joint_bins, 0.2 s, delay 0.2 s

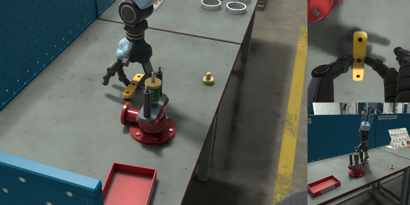R joints -17 72 -14 78 26 30 -14, 829 106 52, 5 0 -100, 100 8 5, 24, tips 0 -24 175, 30 94 177, 0 23 177, -30 95 176. Torso joints 754. Camera 277 1169 881, 32 -72 -61, -91 -42 1

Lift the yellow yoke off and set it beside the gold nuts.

128 129 128 127 128 128 128 16 128 122 131 128 128 128 128 138 133 128 128 128 128
